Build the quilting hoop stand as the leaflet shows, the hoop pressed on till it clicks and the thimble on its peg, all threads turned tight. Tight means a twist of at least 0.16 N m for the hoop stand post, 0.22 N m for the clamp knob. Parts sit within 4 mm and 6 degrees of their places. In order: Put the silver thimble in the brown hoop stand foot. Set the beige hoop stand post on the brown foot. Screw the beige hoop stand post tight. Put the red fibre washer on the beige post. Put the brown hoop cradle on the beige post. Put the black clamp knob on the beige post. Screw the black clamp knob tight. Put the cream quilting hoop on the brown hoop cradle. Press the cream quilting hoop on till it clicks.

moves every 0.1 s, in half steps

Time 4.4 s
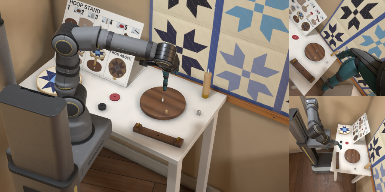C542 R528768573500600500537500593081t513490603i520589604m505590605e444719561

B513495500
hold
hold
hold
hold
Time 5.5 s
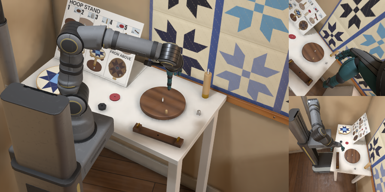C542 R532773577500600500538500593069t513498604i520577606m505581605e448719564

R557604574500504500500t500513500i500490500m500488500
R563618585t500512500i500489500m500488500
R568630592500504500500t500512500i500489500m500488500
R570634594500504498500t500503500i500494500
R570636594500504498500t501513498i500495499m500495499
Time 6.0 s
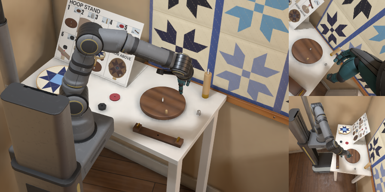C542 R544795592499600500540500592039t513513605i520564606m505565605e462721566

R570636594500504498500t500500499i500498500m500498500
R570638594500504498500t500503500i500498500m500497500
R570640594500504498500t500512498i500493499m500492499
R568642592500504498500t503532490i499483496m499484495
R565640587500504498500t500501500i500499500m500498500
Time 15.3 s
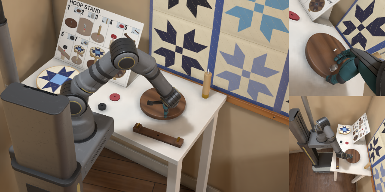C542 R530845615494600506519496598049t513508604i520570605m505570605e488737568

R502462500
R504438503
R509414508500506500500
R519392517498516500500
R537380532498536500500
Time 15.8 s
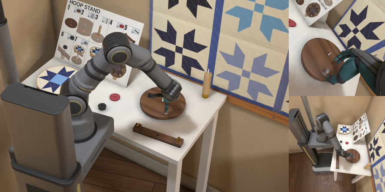C542 R531834615495600506521496598049t513508604i520570605m505570605e481731569

R561378546496558499500
R581388564496576499500
R599404577496586497500
R612420587496590497500
R621436594496592497500
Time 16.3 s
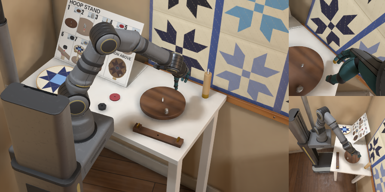C542 R545814626497600504561499580049t513508604i520570605m505570605e472726576

R626450597496594497500
R626460599494594497500
R619472594495594495500
R606484586493590495500
R580502570493578495500
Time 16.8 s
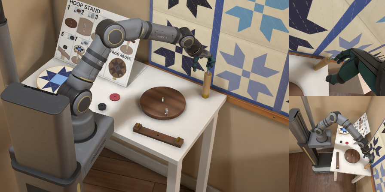C542 R568807642497600502595502532049t513508604i520570605m505570605e476739600

R555518551495560495500
R531526533497540495500
hold
hold
hold
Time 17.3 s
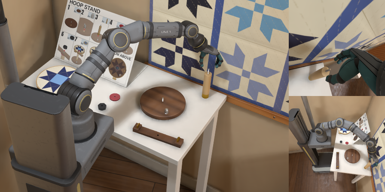C542 R575810649500600500600500505049t513508604i520570605m505570605e479753610

hold
hold
R500506500
R500512498
R500522498
R500528498
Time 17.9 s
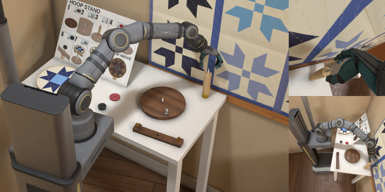C542 R575812649500600500600500504049t513508604i520570605m505570605e479754611

R500536500
R500542500498502500500
R500546500
R500546500
R500542500500500500500
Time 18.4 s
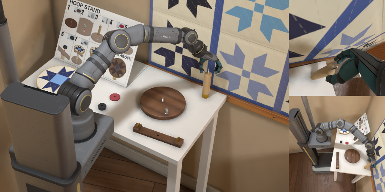C542 R575819649500600499600500504049t513508604i520570605m505570605e480756612

R500536500
R500528500
R500522498
hold
hold
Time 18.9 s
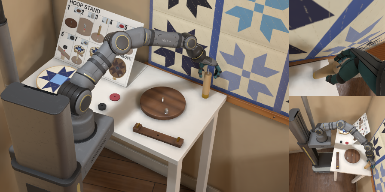C542 R575825649500600500600500504049t513508604i520570605m505570605e480758613

hold
hold
Rt500504500i500497500m500497500
Rt500506500i500495500m500495500
Rm500495500
Rt500505500i500495500m500495500
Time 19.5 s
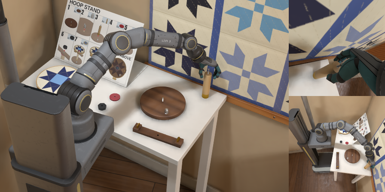C542 R575825649500600500600500504042t513512604i520567605m505566606e480758613

Rt500504500i500495500m500494500
Rt500504500i500495500m500495500
Rt500504500i500495500m500494500
Rt500504500i500495500m500494500
Rt500504500i500494500m500494500
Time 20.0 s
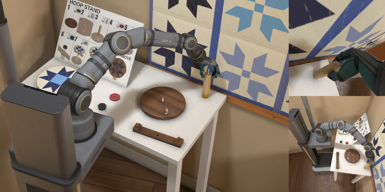C542 R575825649500600500600500504029t513517604i520559606m505558606e480758613

Rt500499500i500494500m500499500
Rt500507499i499497499m500497498
Rt501515497i499495498m500494497
R500498500t501516496
R500486500t501514497
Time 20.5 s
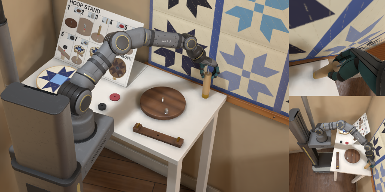C542 R575825649500600500600500504026t513518604i521557605m505556605e480758613

R500472500500498500500t501514497i499493499m500493498
R496456499500486500500i498492498
R490448498500470500500t501514497m500492498
R481446493500444502500t501515496m500492497
R471446489500420502500t501518496i499491498m499491497
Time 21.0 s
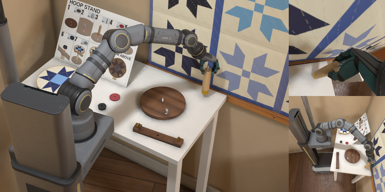C542 R574819649500600500599500515025t513519604i520557605m506556606e480753610

R462450486500402502500t501520494m499490496
R454454486500392500500i499490497
R450460486502388498500
R446464485502386498500t501519495e530466403
R444470485502386498500
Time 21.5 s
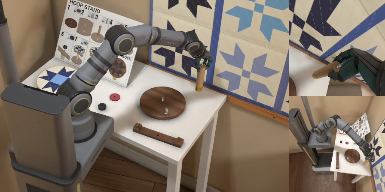C542 R566811646500600499569501572025t513519604i521557605m505556605e484740591

R442474485502386500500
R440478484504386501500
R440482482504386503500
R438486480504386503500
R438490480502386502500
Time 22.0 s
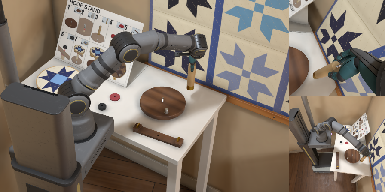C542 R555808643501600499504501600025t513519604i521556605m505556605e490741582

R438492480502386502500
R438494480500386502500
R438494480500386502500
R436496480500386502500
R436498480500386502500
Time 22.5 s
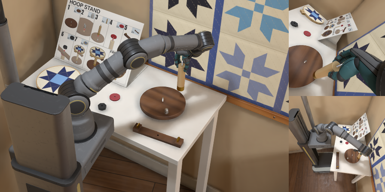C542 R544806639501600500437501578025t513519604i521556605m505556605e495748583

R436498480498386502500
R436500480498388502500
R438502480498388502500
R438508480498392502500
R442514483498396502500
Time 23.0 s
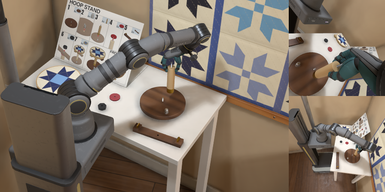C542 R533807636501600501401501517025t513519604i521556605m505556605e495752589

R454524484498416502500
R469532491498438502500
R483528495498462502500
hold
hold
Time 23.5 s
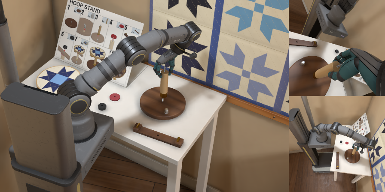C542 R527811634500600500403500477025t513519604i521556605m505556605e494752592

hold
hold
hold
R500500500
R500504500
R500508500
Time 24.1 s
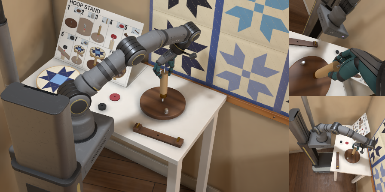C542 R526812634500600500403500475025t513519604i521556605m505556605e494752592

R500510500
R500512500
R500512500
R500512500
R500512500
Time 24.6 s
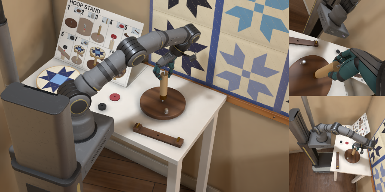C542 R526814634500600500403500476025t513519604i521556605m505556605e494753592

R500514500
R500514500
R500514500
R500512500
R500510500
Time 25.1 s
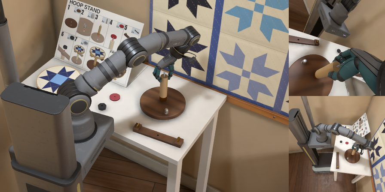C542 R526817634500600500403500476025t513519604i521556605m505556605e494753592

R500508500
R500506500
hold
hold
R500498500
Rt502520494m501491497
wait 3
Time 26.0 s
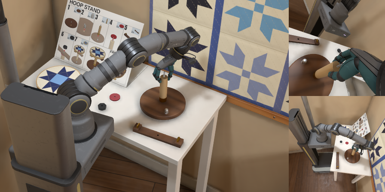C542 R526818634500600500403500476025t513519604i521556605m506556605e494754593

hold
R502500498502508500500
R502500498502518500500
R502500498502542500500
R502500498500568500500t503521494i498490497
R504500499500598500500
